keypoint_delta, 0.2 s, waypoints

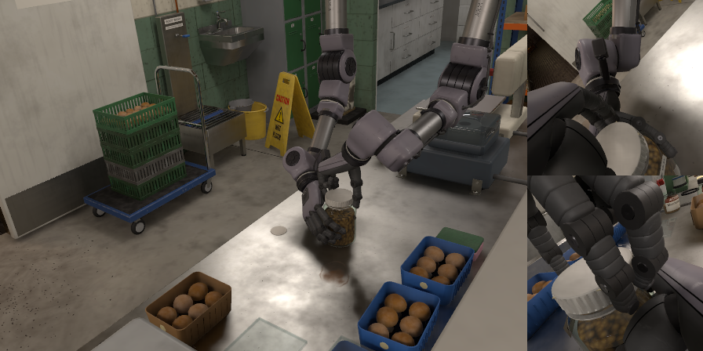R 149 649 1018, 72 55 -42, -50 -1 -87, 63, tips 16 7 124, 24 83 125, 5 88 125, -15 89 122, -36 84 109. L 143 571 1022, 0 100 -1, 58 -1 -81, 78, tips 16 -3 124, 25 -96 125, 5 -95 125, -11 -40 63, -27 -39 56. Base. Camera 697, -3 44 90, 100 8 0

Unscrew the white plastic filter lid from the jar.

R500500500493499487508500513t502543491i499484499m500489498r500493500l499500500 L500499499457501490543499515t499499500i500503500m500502500r500500503l500501503
